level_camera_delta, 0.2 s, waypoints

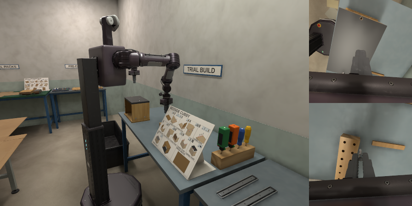R 103 414 1328, 0 100 0, 78 0 63, 8. L -213 189 1668, 0 100 0, 78 0 62, 0. Base. Camera 556, 0 24 97, 100 0 0

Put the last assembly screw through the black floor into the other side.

R527471522500500500492 L500500500 B500500500
